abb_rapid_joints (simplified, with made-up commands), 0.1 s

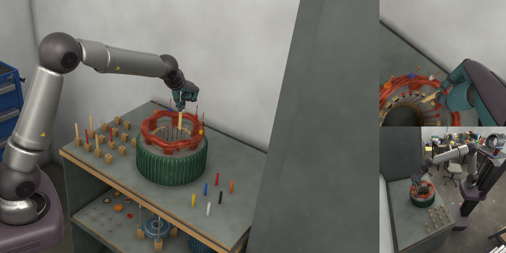R joints -10 25 3 85 16 32 -26, 632 174 236, 6 3 -100, 89 46 6, 0, tips 15 40 124, 17 52 126, 6 45 62, -10 43 56, -22 42 51. Torso joints 638. Base. Camera 18 -918 951, 43 72 -54, 88 -47 7
MoveAbsJ [-9.9,24.6,3.2,84.8,16.2,32.0,-25.8], v10, fine, tool0;
g_MoveTo 0.0;
Set_thumb [14.9,39.6,124.0];
Set_index [16.7,52.3,125.7];
Set_middle [6.0,45.2,62.5];
Set_ring [-10.0,43.3,55.6];
Set_little [-22.0,42.0,51.1];
Set_torso [638.5];
Set_base [0.0,0.0,0.0];

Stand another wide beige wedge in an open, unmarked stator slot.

MoveAbsJ [-8.2,25.5,4.8,83.7,18.0,32.6,-28.0], v80, fine, tool0;
Set_thumb [16.2,50.4,120.5];
Set_index [18.4,40.4,120.9];
Set_middle [6.0,45.3,62.4];
Set_ring [-10.1,43.6,55.3];
Set_little [-21.6,42.0,51.2];
